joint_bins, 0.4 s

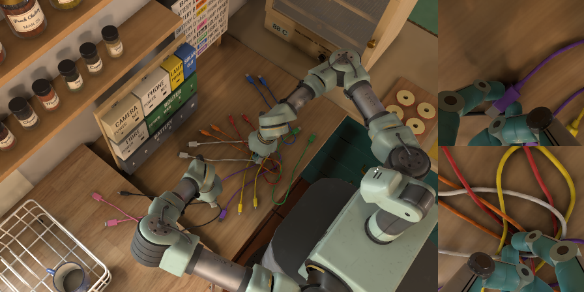R joints 82 40 -99 122 -140 95 46, 432 -152 18, 14 2 -99, -97 -18 -14, 14, tips 0 28 100, 8 5 146, -8 4 146. L joints 101 22 -126 106 -98 53 -33, 452 55 16, -2 -20 -98, -12 -97 20, 21, tips 0 -28 102, 15 -7 147, -11 -3 145. Torso joints 384. Base. Camera 148 435 1333, 27 -36 -89, -77 -64 2

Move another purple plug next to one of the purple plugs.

128 128 128 128 128 128 128 28 128 128 130 128 128 128 128 128 128 128 128 128 128 128 128 128 46 128 128 127 140 123 129 116 124 130 128 128 128 128
